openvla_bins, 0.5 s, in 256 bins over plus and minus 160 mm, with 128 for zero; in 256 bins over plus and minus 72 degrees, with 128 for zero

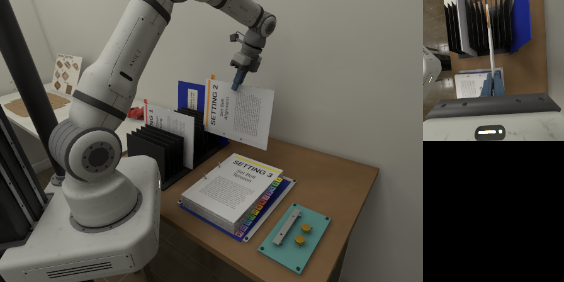R 88 -195 961, -32 79 52, 64 -23 73, 4. Base. Camera 609, -8 -87 -49

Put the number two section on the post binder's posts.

171 153 78 128 133 146 1 128 128 128
